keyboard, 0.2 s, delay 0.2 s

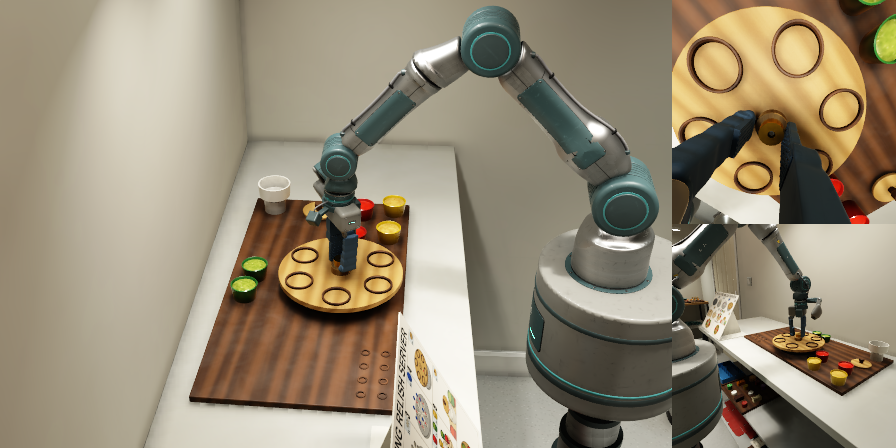R -1 1076 1593, -3 100 5, -45 -6 89, 37. Base. Camera 2026, 0 53 85, 100 0 0

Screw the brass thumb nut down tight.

> a4 f1 s3 q18
